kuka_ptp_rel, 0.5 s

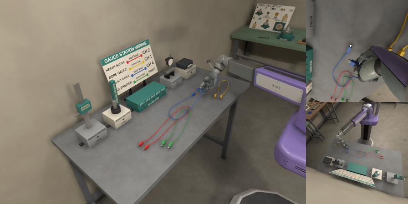R joints 30 80 199 40 -90 71, 696 -178 935, 27 94 -22, -2 -22 -98, 1, tips 19 54 114, 21 75 124, 3 66 125, -8 25 74, -19 28 73. Torso joints 700. Base. Camera 102 924 1720, 56 -59 -58, -76 -65 -6

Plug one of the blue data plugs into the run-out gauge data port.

PTP_REL {A1 -0.10, A2 -0.07, A3 -0.2, A4 0.02, A5 0.12, A6 0.03}
GRIP(0.3)
